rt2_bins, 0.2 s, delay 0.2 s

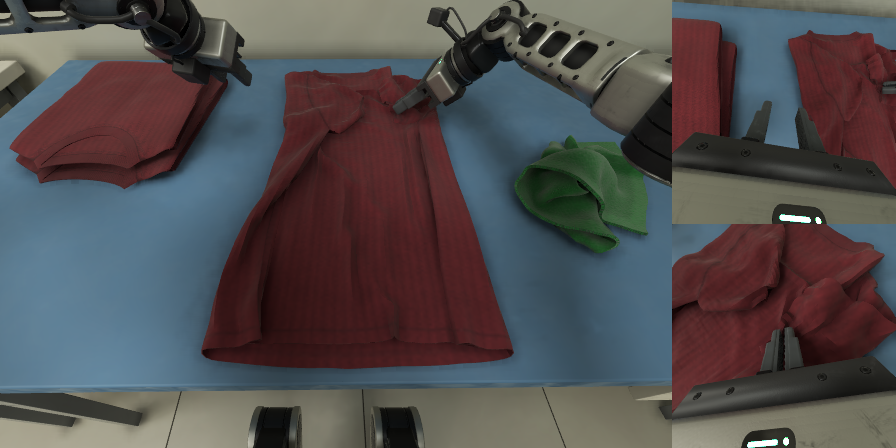R 678 -130 823, 30 60 -74, 89 -46 0, 5. L 611 169 916, 65 -18 -74, -27 -96 0, 34. Base. Head 0 52. Camera 115 0 1156, 62 0 -79, 0 -100 0

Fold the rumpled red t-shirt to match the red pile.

0 128 128 128 128 128 128 255 128 128 128 128 128 128 175 128 128 128 128 128
